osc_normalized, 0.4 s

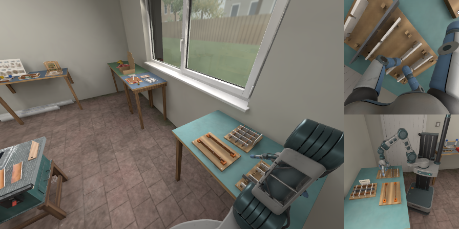R 315 -436 66, 0 0 -100, 45 -89 0, 11, tips 0 -15 158, 125 0 138, 0 15 157, -124 0 138. Base. Camera 28 153 712, 81 -9 -57, -11 -99 0

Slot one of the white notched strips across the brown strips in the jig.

[0.007, 0.005, -0.116, 0.002, 0.014, 0.001, 0.87, 0.000, 0.000, 0.000, 0.000, 0.000, 0.000, 0.000, 0.000, 0.000, 0.000, 0.000, 0.000, 0.000, 0.000, 0.000]
